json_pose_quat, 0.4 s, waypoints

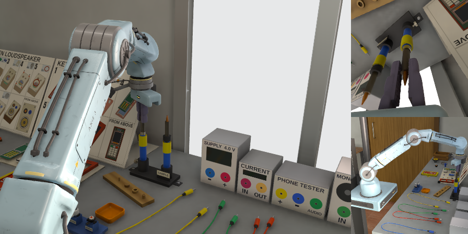R 665 238 183, 0 0 -100, 42 91 0, 11. Camera -170 -381 568, 80 48 -35, 52 -85 2
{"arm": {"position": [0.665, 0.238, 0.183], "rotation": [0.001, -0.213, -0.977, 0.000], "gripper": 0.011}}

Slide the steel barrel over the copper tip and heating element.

{"arm": {"position": [0.665, 0.238, 0.182], "rotation": [-0.005, -0.213, -0.977, 0.001], "gripper": 0.023}}
